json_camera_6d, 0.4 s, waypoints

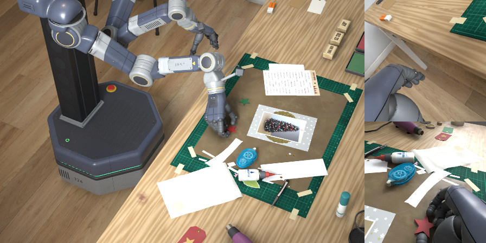R 164 32 2015, 48 73 48, -41 68 -62, 20, tips 17 22 106, 17 69 108, 6 43 74, -10 40 66, -22 39 59. L 82 -269 2302, -1 79 62, -80 37 -47, 96, tips 15 12 123, 21 -106 124, 4 -106 125, -13 -107 122, -28 -104 102. Camera 1495, -2 -68 -73
{"right": {"position": [0.164, 0.032, 2.015], "rotation": [0.775, -0.103, -0.623, -0.406, 0.675, -0.616], "gripper": 0.020, "thumb": [0.017, 0.022, 0.106], "index": [0.017, 0.069, 0.108], "middle": [0.006, 0.043, 0.074], "ring": [-0.010, 0.040, 0.066], "little": [-0.022, 0.039, 0.059]}, "left": {"position": [0.082, -0.269, 2.302], "rotation": [0.600, 0.498, -0.626, -0.800, 0.368, -0.474], "gripper": 0.096, "thumb": [0.015, 0.012, 0.123], "index": [0.021, -0.106, 0.124], "middle": [0.004, -0.106, 0.125], "ring": [-0.013, -0.107, 0.122], "little": [-0.028, -0.104, 0.102]}}

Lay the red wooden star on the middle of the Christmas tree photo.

{"right": {"position": [0.164, 0.026, 2.009], "rotation": [0.777, -0.099, -0.621, -0.405, 0.676, -0.615], "gripper": 0.005, "thumb": [0.017, 0.025, 0.105], "index": [0.018, 0.064, 0.106], "middle": [0.006, 0.043, 0.069], "ring": [-0.010, 0.040, 0.061], "little": [-0.020, 0.039, 0.056]}, "left": {"position": [0.082, -0.268, 2.302], "rotation": [0.600, 0.498, -0.626, -0.800, 0.368, -0.474], "gripper": 0.096, "thumb": [0.015, 0.012, 0.123], "index": [0.021, -0.106, 0.124], "middle": [0.004, -0.106, 0.125], "ring": [-0.013, -0.107, 0.122], "little": [-0.028, -0.104, 0.102]}}
